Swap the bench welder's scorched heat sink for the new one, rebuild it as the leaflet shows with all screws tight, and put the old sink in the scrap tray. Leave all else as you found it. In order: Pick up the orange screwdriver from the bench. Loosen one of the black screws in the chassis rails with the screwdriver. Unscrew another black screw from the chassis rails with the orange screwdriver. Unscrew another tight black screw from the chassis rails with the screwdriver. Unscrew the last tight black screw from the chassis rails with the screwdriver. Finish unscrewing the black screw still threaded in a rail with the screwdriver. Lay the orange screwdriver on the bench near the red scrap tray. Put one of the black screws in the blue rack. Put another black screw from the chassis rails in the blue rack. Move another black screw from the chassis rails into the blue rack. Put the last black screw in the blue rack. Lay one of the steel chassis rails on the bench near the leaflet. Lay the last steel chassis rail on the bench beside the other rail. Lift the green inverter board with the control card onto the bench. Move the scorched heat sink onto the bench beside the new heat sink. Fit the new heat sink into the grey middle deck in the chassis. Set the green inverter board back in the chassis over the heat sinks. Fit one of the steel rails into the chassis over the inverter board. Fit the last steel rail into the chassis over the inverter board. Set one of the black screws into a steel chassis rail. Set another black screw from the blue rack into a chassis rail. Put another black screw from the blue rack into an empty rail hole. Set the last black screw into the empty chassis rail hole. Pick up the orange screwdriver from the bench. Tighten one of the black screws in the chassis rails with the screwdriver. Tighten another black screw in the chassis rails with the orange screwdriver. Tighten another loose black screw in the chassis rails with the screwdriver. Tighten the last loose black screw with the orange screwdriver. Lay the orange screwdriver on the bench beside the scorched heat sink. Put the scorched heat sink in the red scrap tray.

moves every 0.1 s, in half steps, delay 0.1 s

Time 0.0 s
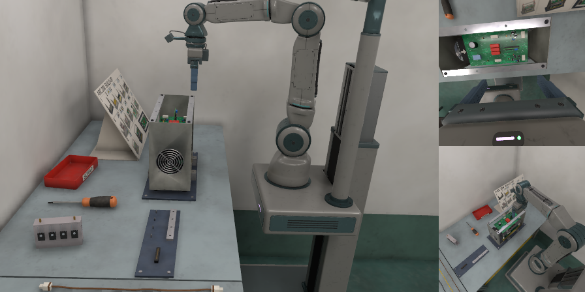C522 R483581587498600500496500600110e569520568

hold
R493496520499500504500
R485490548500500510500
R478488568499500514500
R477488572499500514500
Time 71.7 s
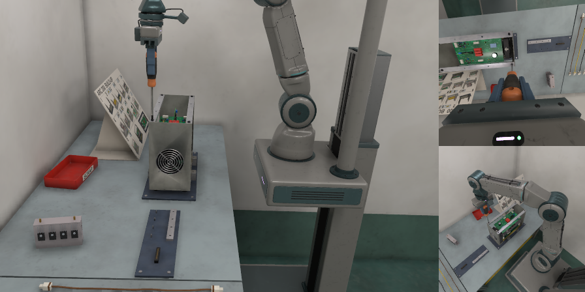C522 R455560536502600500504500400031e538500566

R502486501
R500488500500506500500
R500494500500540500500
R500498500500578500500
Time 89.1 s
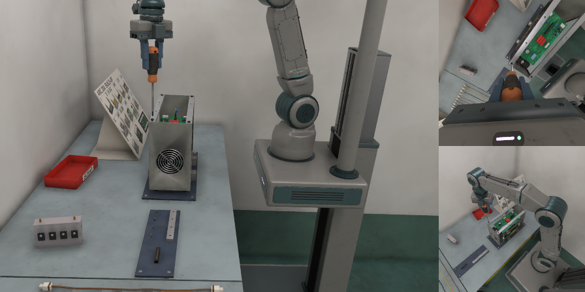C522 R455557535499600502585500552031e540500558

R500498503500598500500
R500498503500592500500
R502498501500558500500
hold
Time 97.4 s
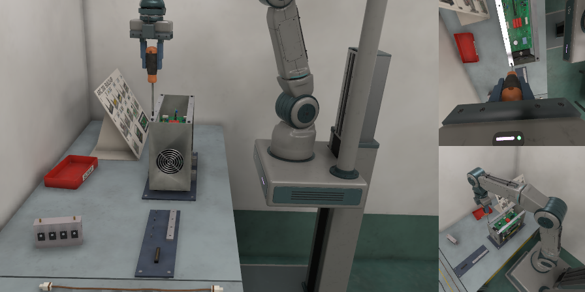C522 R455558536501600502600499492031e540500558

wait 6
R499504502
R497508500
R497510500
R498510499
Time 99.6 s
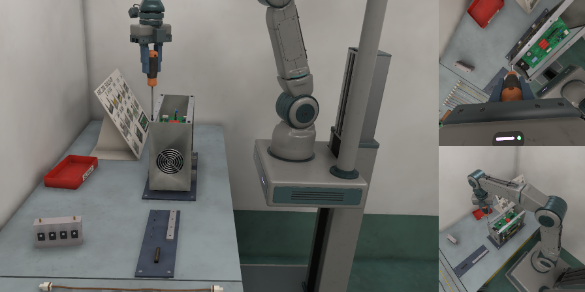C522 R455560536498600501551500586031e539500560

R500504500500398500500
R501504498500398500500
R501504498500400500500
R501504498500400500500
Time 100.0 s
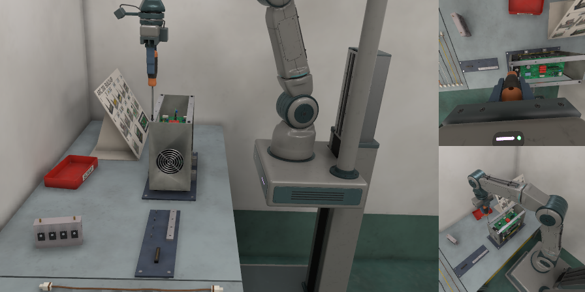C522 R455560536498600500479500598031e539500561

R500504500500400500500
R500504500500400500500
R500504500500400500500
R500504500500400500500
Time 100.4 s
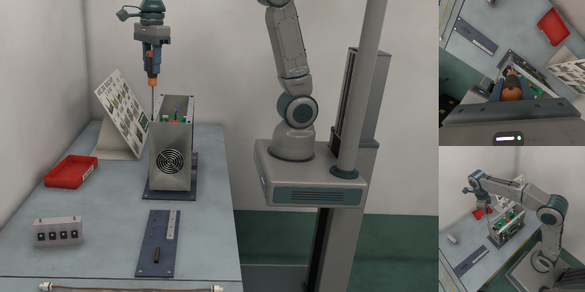C522 R455560536498600498418500557031e539500562

R500504500500400500500
R500502500500400500500
R500502500500400500500
R497502500500400500500
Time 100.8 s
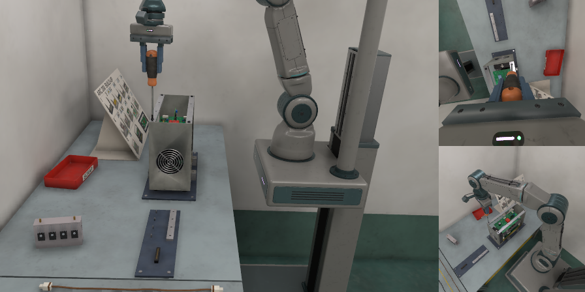C522 R455560536500600498401500487031e539500564

R497502500500400500500
R500502500500400500500
R500502500500400500500
R500504500500400500500
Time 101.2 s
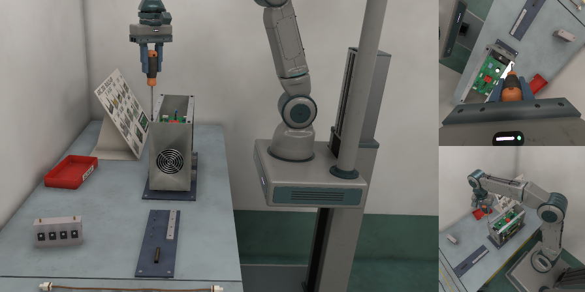C522 R455560536502600499437500423031e538500565

R498504499500400500500
R498504499499406502500
R500504500499442502500
R498504499500480500500
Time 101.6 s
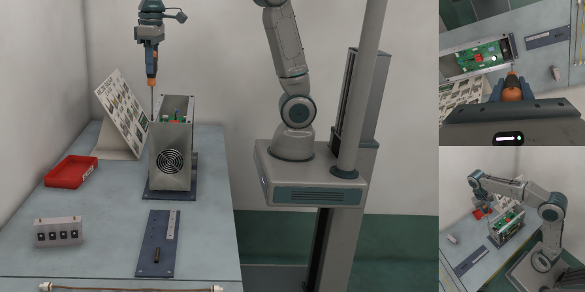C522 R455560536502600500503500400031e537500566

R498504499500496500500
hold
hold
R500498500
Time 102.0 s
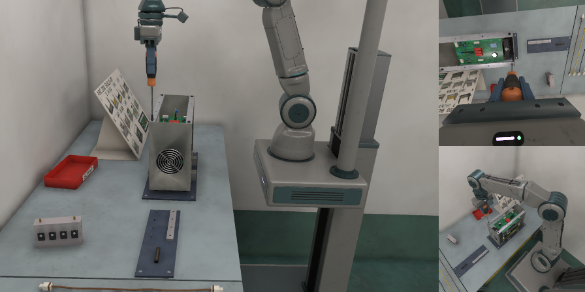C522 R454560536502600500505500400031e537500566

R498492499
R498488499
R498488499499508502500
R500492500500542500500
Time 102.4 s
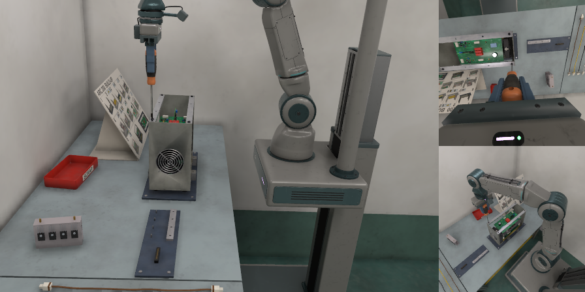C522 R454559536502600500504500400031e537500566

R502494501500578500500
R502498501500594500500
R502498501500598500500
R500500500500598500500
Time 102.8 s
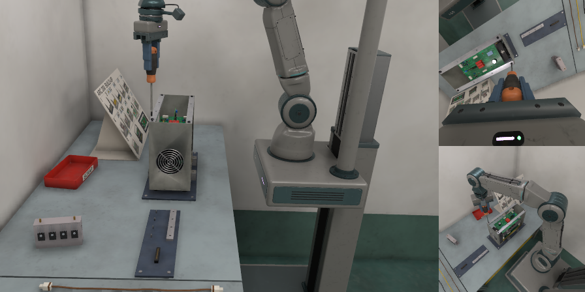C522 R455558536502600499449500414031e538500565

R499500502500598500500
R499500502500598500500
R502498501500598500500
R502498501500598500500
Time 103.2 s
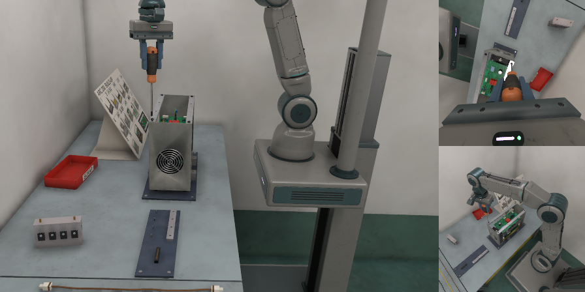C522 R455558536500600498404500471031e538500563

R500500500500598500500
R501500498500598500500
R501500498500598500500
R501500498500598500500
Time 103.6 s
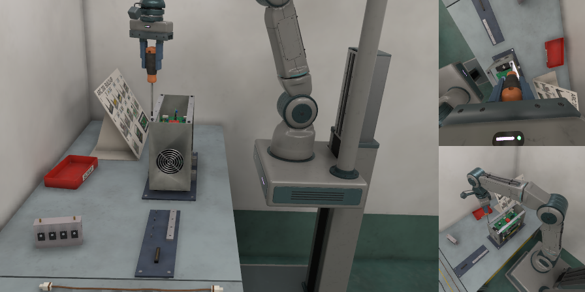C522 R455558536499600498410500544031e539500562

R500500500500598500500
R500498500500598500500
R500498500500600500500
R500498500500600500500
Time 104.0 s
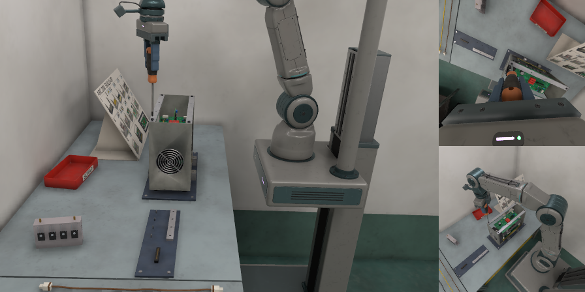C522 R455557536498600500472499596031e539500561

R500500500498598499500
R499500502499598502500
R500500500500598500500
R502498501500598500500
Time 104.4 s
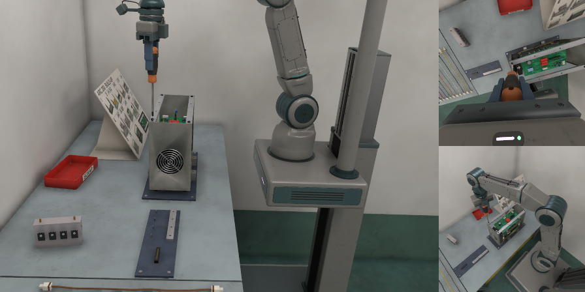C522 R455558535498600501545500590031e539500560

R500498500500598500500
R502498501500598500500
R502500501500598500500
R499500502500598500500
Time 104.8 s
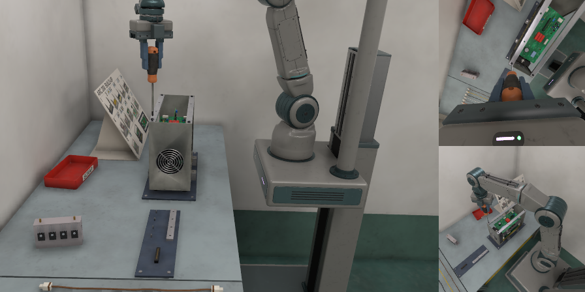C522 R455557535499600502590500544031e540500558

R500500500500592500500
R500500500500558500500
hold
hold
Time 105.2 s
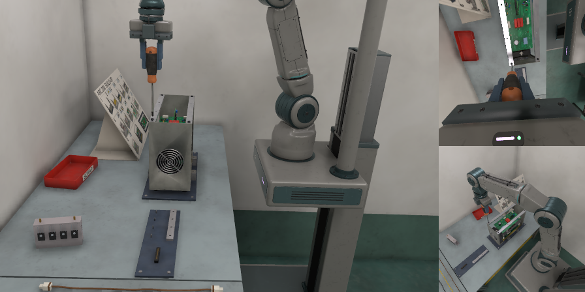C522 R455558535501600502600500493031e540500558

R500500500500500500500
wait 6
R499504502
R498508503
R499510502
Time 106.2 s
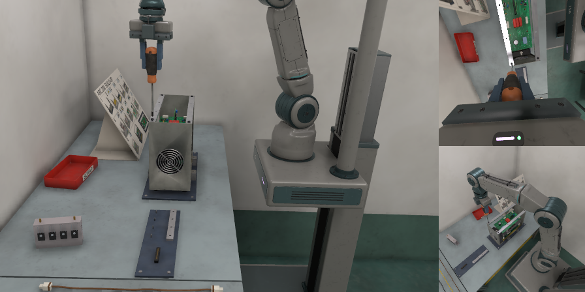C522 R455558535500600502600500493031e540500558

R500508500
R500508500
R500506500500498500500
R500504500500482500500
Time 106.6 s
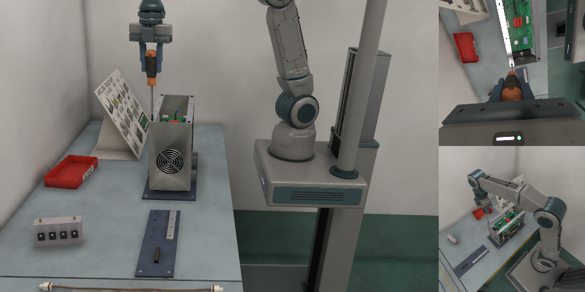C522 R454560536501600502600500493031e540500558

R500502500500464500500
R500502500500454500500
R500502500500444500500
R500504500500422500500
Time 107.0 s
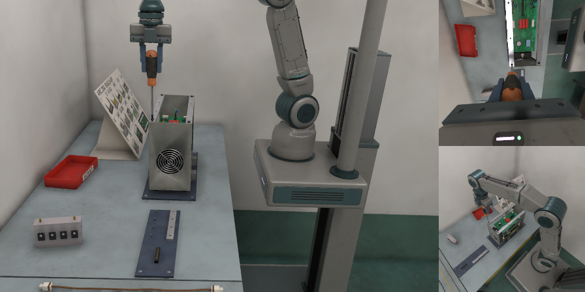C522 R455560536500600502599500516033e540500558

R500504500500404500500
R503502500500396500490
R503504500500394500467
R503502500500392500500
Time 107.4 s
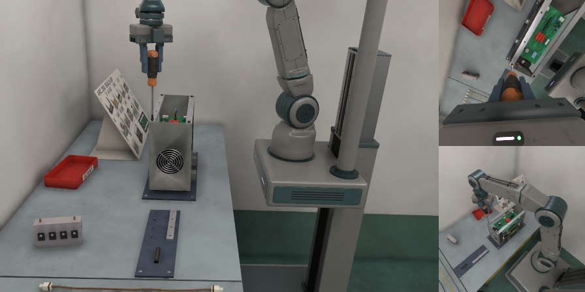C522 R455560536498600501569500573033e540500560

R503502500501392498500
R501502498501394498500
R500500500501398498500
R499500502500398500500
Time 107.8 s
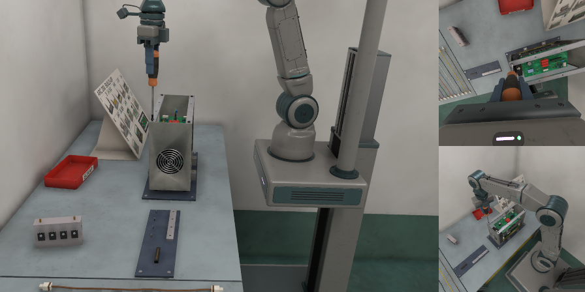C522 R455560536498600500489500599029e539500561

R499500502500398500500
R501500498500396500500
R501500498500394500500
R503500500500394500500
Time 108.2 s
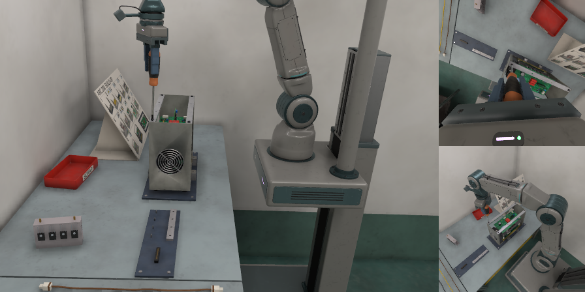C522 R455560536498600498432500573033e539500562

R500500503503394500500
R500500503503396500500
R500500500500398500500
R500500503500398500500
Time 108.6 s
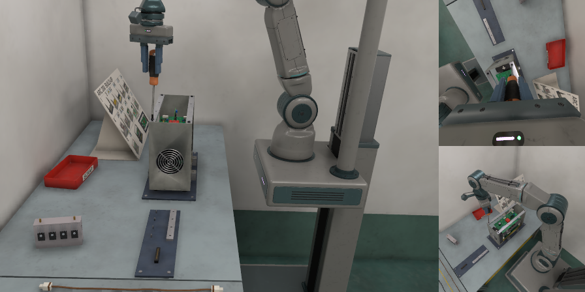C522 R455560536500600498400500506000e538500563

R502500501502398501500
R500500500500400500500
R500500500500400500500
R499500502500402500500
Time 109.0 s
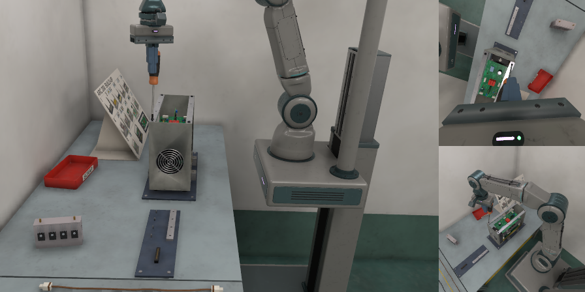C522 R455560536502600498424500435000e538500565

R500500500500402500500
R500500500500400500500
R500500500500408500500
R500500500500442500500
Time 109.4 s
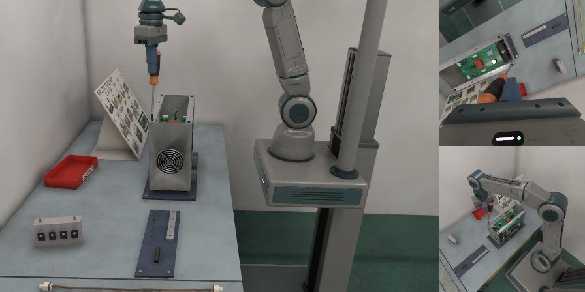C522 R454561536502600500488500401000e537500566

hold
hold
hold
R500494500
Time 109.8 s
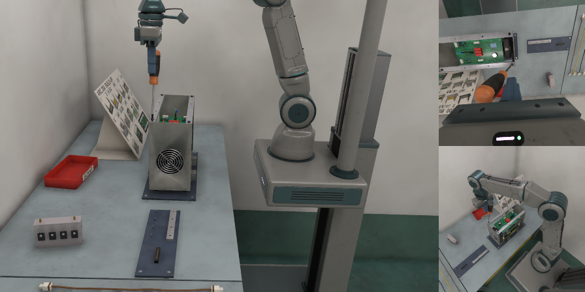C522 R454561536502600500504500400000e537500566

R500488500
R501486498
R501488498500506500500
R500494500500540500500
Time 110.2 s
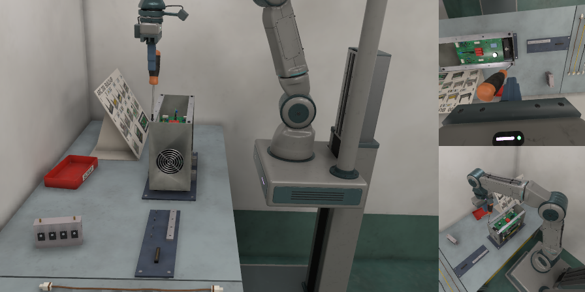C522 R455558536502600500502500400000e537500566

R500498500500578500500
R500498500500596500500
R500498500500598500500
R499500502500598500500
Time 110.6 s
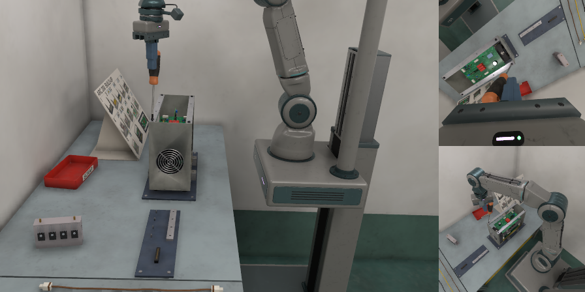C522 R455558536502600499434500425000e538500565

R500502500500598500500
R500500500500600500500
R502500501500600500500
R500500503500598500500
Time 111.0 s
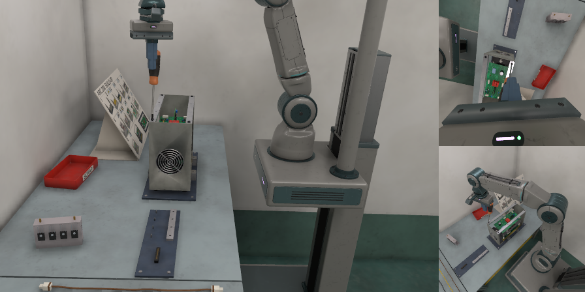C522 R455558536500600498401500490000e538500564

R499500502500598500500
R500500500500598500500
R500500500500598500500
R500500500500598500500
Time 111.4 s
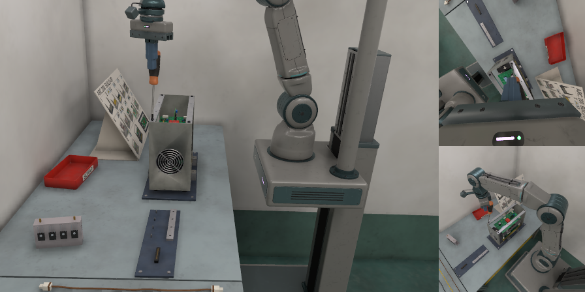C522 R455558536499600498420500560000e539500562

R500500500500598500500
R501500498500598500500
R502500501500598500500
R502500501500598500500
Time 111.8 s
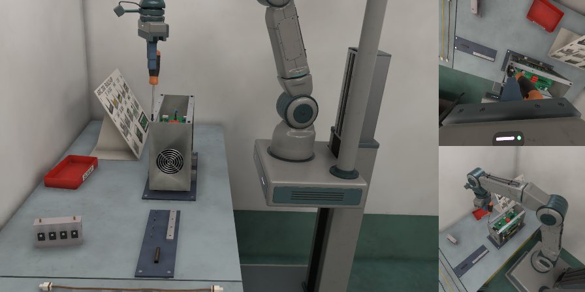C522 R455558536498600500472500596000e539500561

R500500500500600500500
R500500500500600500500
R498500499500598500500
R499500502500598500500
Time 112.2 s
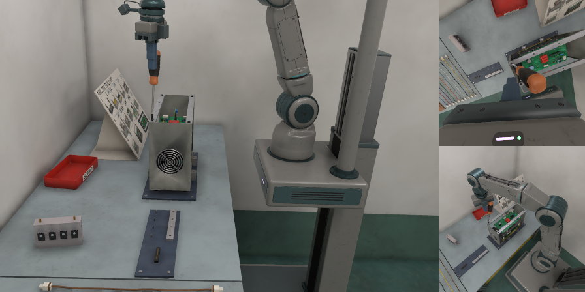C522 R455558535498600501553500585000e539500560

R500500500500598500500
R500500500500598500500
R500500500500598500500
R502500501499598502500
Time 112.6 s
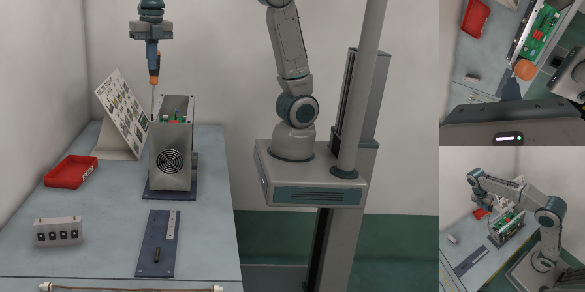C522 R455558535500600502596500527000e540500558

R502500501499592502500
R502500501500558500500
hold
R500500500500502500500
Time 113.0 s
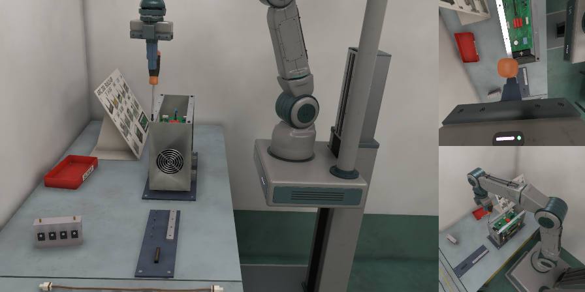C522 R455558535500600502600500492000e540500558

hold
hold
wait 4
R499504502
R499510502
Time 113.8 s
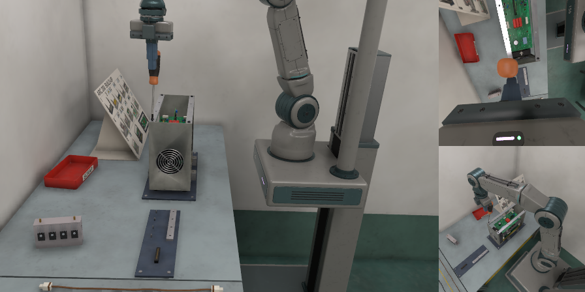C522 R455558536500600502600500492000e540500558

R497512500
R497510500
R500506500
R500506500500498500500
